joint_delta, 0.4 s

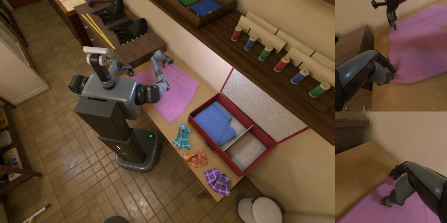R joints 42 12 -29 54 -4 -73 73, 720 -200 21, 0 0 -100, 77 -64 0, 70, tips 17 4 124, 28 90 125, 6 90 125, -13 40 67. L joints 6 12 -14 108 35 -80 -7, 511 110 28, -19 -19 -96, -82 57 5, 0, tips 13 -43 122, 24 -55 124, 6 -45 63, -14 -42 57. Torso joints 660. Base. Camera -429 -411 1218, 46 8 -88, 18 -98 0

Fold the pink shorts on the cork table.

R502497497488499509504500t500500500i500499500m500500500r500500500 L501500500498501500500500t505487495i499515493m500500500r500501500 B500500500
